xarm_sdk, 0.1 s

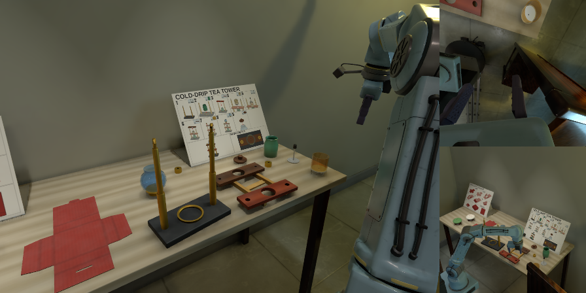R 359 -418 284, 14 -4 -99, 47 -88 10, 72. Camera -17 282 477, 78 -48 -40, -52 -85 -1
arm.set_servo_cartesian([358.7, -417.8, 284.5, 174.0, -6.1, 28.6])
arm.set_gripper_position(850)

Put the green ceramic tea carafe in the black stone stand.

arm.set_servo_cartesian([362.5, -417.9, 283.0, 174.0, -6.3, 28.1])
